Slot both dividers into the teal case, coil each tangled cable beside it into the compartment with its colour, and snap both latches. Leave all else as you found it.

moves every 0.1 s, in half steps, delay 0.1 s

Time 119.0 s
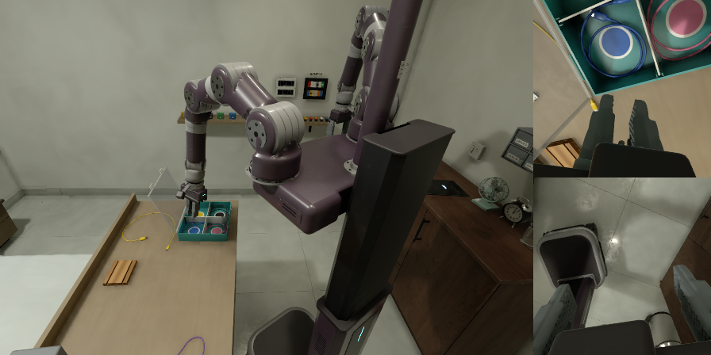C532 R585617535500600500581500559094e584500498 L430673454487599493594510469018e455550441

L485504470510398501500
L485504470510398501500
L485506470509398499500
L485508470509396499500
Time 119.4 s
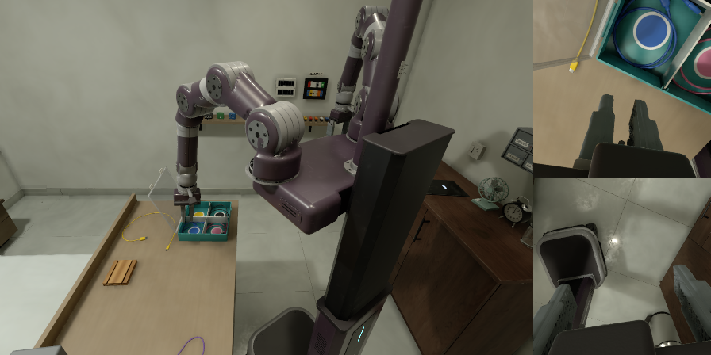C532 R585617535500600500581500559094e584500498 L427674448492599492592511537018e452551437

L486508471507398500500
L486506471507398500500
L486506469507396500500
L485508470507398500500
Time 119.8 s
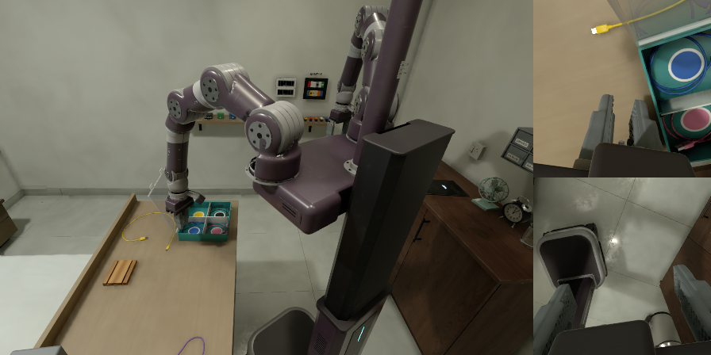C532 R585617535500600500581500559094e584500498 L424676442498600494537506593018e448554431

L486508471504398500500
L486508471503398498500
L486508471505398497500
L482512473505396497500
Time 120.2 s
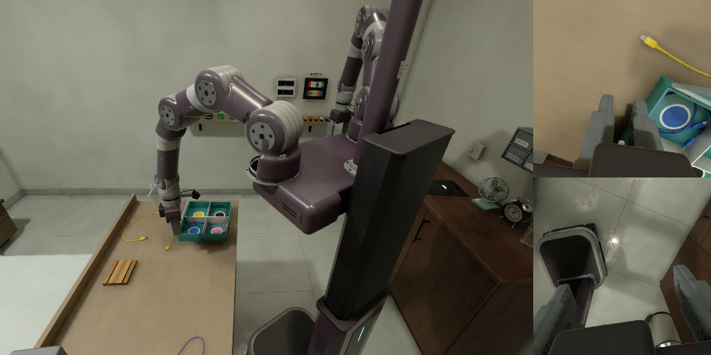C532 R585617534500600500581500559094e584500498 L421678436502600498460503592018e444556425

L476524482506400499500
L472538491507412500500
L467548507507440505500
L467552519508470509500
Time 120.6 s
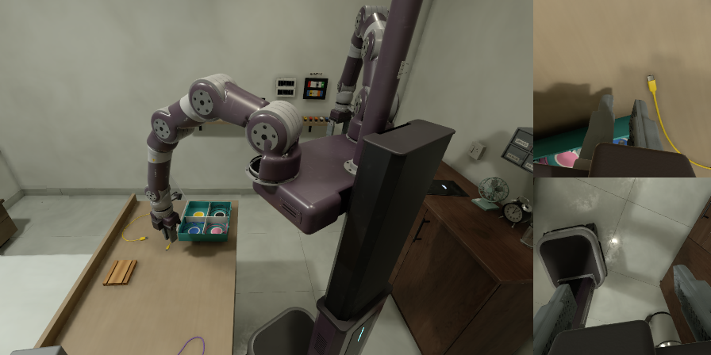C532 R584617534500600500581500559094e584500498 L415685433502600505410500543018e440562418

L471548522506488510500
L479538519505496509500
L488520512504500507500
hold
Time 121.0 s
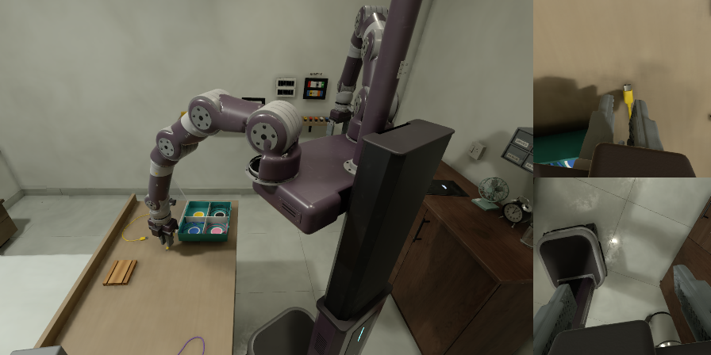C532 R584617535500600500581500559094e584500498 L409695437496600509406493533018e441575418

hold
hold
hold
L502498499500500500500
L499504503500500500512
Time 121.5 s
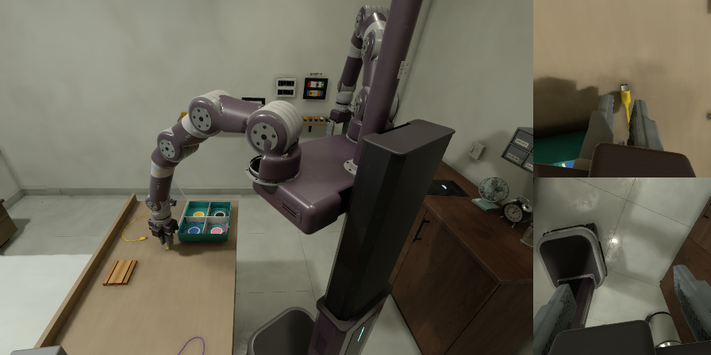C532 R584617534500600500581500559094e584500498 L409695437495599509406492534018e442576418

L497516506
L497524506500498500500
L498524504
L498520501
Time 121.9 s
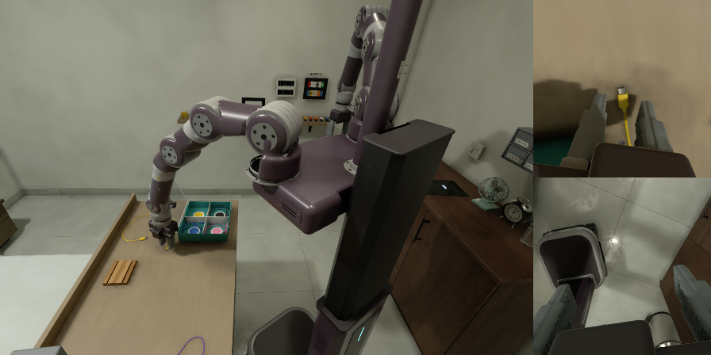C532 R584617534500600500581500559094e584500498 L408699438495599509406493533030e443581418

L500516500
L500510500
L502506499
L502500499
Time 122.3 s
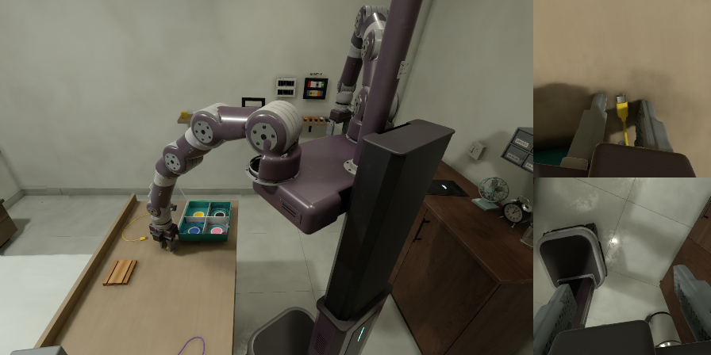C532 R584617534500600500581500559094e584500498 L407702439495599509406493533030e444586418

hold
hold
L502500499500500500470
hold
L496500500
